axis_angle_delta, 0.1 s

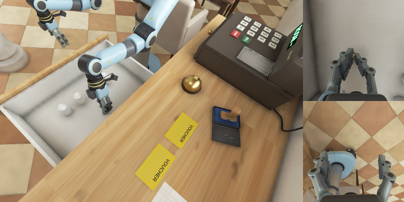R 508 -241 8, -6 0 -100, 0 -100 0, 104. L 655 320 48, 19 36 -91, 4 -93 -36, 2. Camera 797 598 702, -44 -20 -88, -62 77 13

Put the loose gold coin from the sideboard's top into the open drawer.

right position: 0.0 0.0 0.0
left position: -0.1 -0.1 -2.5; rotation: -0.87 -0.37 -0.33 0.5; gripper: 0.0
